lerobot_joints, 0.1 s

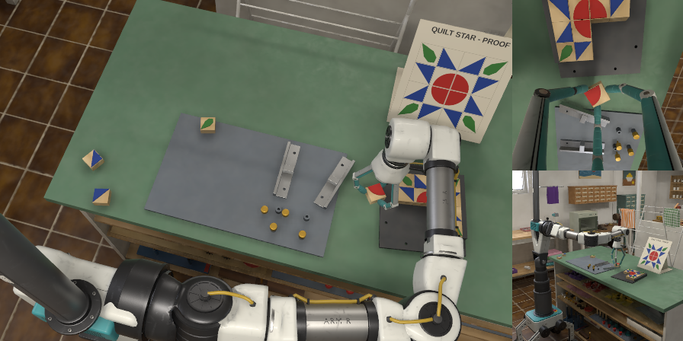R joints 69 80 -64 90 -94 92 34, 475 -497 84, 0 0 -100, -90 43 0, 41, tips 0 -28 199, 21 12 199, -24 14 199. Torso joints 326. Base. Camera -82 -333 1333, 39 10 -91, 25 -97 0
{"j1.pos": 68.7, "j2.pos": 80.3, "j3.pos": -63.8, "j4.pos": 89.7, "j5.pos": -94.2, "j6.pos": 92.1, "j7.pos": 33.6, "grip.pos": 23, "thumb_x.pos": 0.0, "thumb_y.pos": -28.1, "thumb_z.pos": 199.1, "index_x.pos": 21.1, "index_y.pos": 11.8, "index_z.pos": 198.9, "middle_x.pos": -24.2, "middle_y.pos": 13.7, "middle_z.pos": 199.2, "t1.pos": 325.9, "forward.pos": 0.0, "left.pos": 0.0, "turn_left.pos": 0.0}

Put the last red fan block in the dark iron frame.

{"j1.pos": 67.7, "j2.pos": 82.5, "j3.pos": -63.1, "j4.pos": 81.9, "j5.pos": -93.9, "j6.pos": 90.9, "j7.pos": 36.3, "grip.pos": 15, "thumb_x.pos": 0.0, "thumb_y.pos": -21.1, "thumb_z.pos": 197.6, "index_x.pos": 18.4, "index_y.pos": 9.8, "index_z.pos": 197.6, "middle_x.pos": -18.2, "middle_y.pos": 6.7, "middle_z.pos": 197.2, "t1.pos": 325.9, "forward.pos": 0.0, "left.pos": 0.1, "turn_left.pos": 0.0}
